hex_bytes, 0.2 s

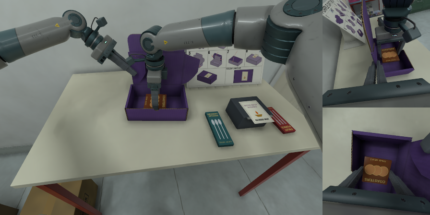R -21 430 473, 1 100 0, 4 0 100, 94. L -119 334 554, 71 70 -2, -3 1 -100, 5. Base. Head 10 45. Camera 476, 0 71 71, 100 0 0

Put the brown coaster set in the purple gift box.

80A80086F8128177FE572800800800800800800F7E800800800800800
